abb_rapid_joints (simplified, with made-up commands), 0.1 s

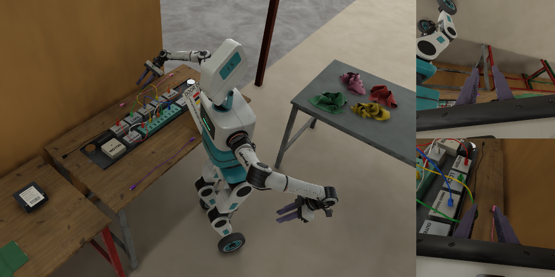R joints 81 111 -95 71 -28 60 81, 364 -672 153, 75 28 -60, 50 -84 23, 39. L joints 149 53 52 96 55 109 -7, -2 555 226, 50 -30 -81, 52 86 0, 31. Torso joints 375. Base. Camera 623 1131 1496, -28 -64 -72, -93 35 5
T_ROB_R: MoveAbsJ [80.9,110.7,-95.5,71.1,-27.9,59.7,80.9], v10, fine, tool0;
T_ROB_R: g_MoveTo 39.1;
T_ROB_L: MoveAbsJ [149.5,53.2,52.2,95.9,55.0,109.0,-7.5], v10, fine, tool0;
T_ROB_L: g_MoveTo 30.9;
Set_torso [375.5];
Set_base [0.0,0.0,0.0];

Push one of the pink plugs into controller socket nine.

T_ROB_R: MoveAbsJ [70.9,116.4,-85.6,75.0,-39.8,57.9,88.8], v400, fine, tool0;
T_ROB_R: g_MoveTo 38.9;
T_ROB_L: MoveAbsJ [149.5,53.2,52.0,95.9,54.9,109.1,-7.6], v10, fine, tool0;
